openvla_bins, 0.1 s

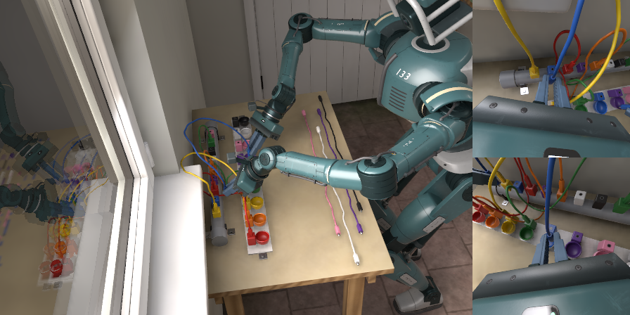R 50 -23 1641, -49 85 22, -57 -50 65, 12. L -23 96 1487, -59 46 67, 26 -68 69, 12. Base. Camera 1182, -11 -73 -67

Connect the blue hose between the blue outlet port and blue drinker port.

127 130 128 128 128 128 0 127 127 129 128 128 128 0 128 128 128
